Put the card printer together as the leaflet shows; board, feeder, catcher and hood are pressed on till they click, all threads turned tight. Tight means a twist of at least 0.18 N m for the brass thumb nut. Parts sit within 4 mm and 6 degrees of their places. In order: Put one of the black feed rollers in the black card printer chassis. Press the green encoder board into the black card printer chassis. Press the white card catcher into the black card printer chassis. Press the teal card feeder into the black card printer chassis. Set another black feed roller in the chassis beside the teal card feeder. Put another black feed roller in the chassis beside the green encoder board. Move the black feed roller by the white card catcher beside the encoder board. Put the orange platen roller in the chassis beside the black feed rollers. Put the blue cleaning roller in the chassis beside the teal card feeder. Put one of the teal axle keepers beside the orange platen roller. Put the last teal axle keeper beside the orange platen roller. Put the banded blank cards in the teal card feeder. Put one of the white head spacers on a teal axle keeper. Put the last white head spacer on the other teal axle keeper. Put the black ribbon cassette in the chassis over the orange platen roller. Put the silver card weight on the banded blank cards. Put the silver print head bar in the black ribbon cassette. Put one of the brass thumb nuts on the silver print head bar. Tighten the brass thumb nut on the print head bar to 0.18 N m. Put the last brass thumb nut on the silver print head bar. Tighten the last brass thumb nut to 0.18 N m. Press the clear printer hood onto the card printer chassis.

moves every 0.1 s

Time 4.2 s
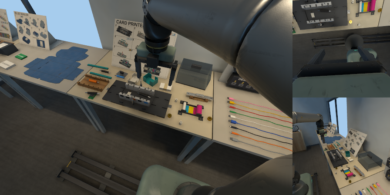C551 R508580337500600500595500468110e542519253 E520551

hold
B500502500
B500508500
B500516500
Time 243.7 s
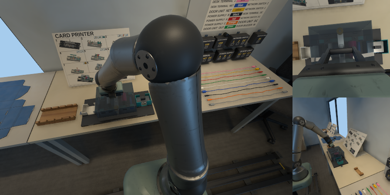C551 R454637367491590542598500521070e509526293 E489550

R500507500
R500510500
R500513500
hold
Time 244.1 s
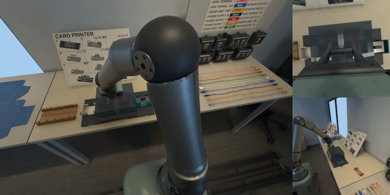C551 R454637368491590543598500521070e508526294 E489550

hold
R500508500
R500503500
R500500500
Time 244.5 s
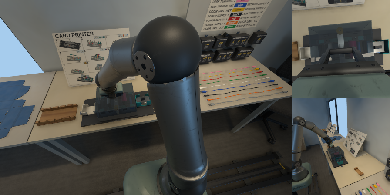C551 R454637367491590543598500521070e509526293 E489550

R500498500
hold
R500497500
hold
hold
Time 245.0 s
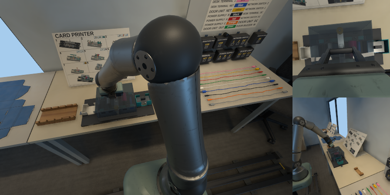C551 R454637367491590543598500521070e509526293 E489550

R500499500
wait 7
R500500500500500500510
R500500500500500500507
hold
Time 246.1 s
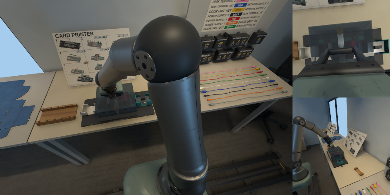C551 R454637367491590543598500521077e509526293 E489550

hold
R500499500
R500491500
R501481500
R504466501
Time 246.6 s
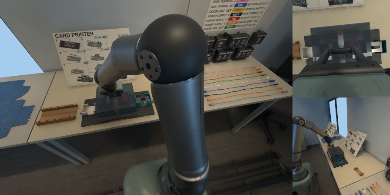C551 R454634367491590543598500521077e511525292 E489550

R510456502500500500491
R524457504
R537463508500500500489
R544471509
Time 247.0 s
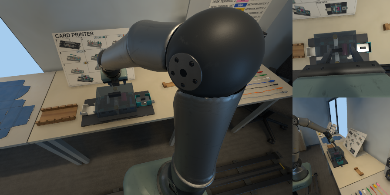C551 R464614370491590543598500521060e521521282 E489550

R541477508
R530484506
R518491504
R509497502
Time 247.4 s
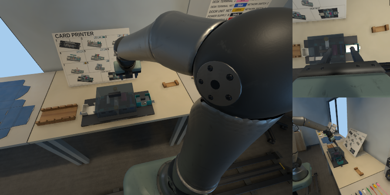C551 R477607372491590543598500521060e527520276 E489550

hold
hold
hold
hold
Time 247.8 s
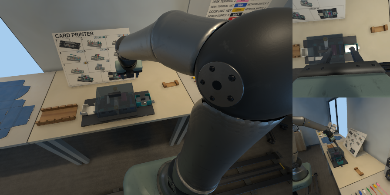C551 R479607373491590543598500521060e527519275 E489550

hold
hold
hold
hold
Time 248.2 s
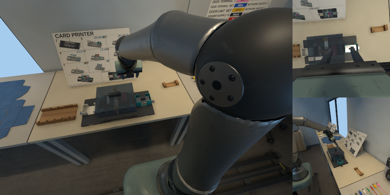C551 R479607373491590543598500521060e527519276 E489550

done
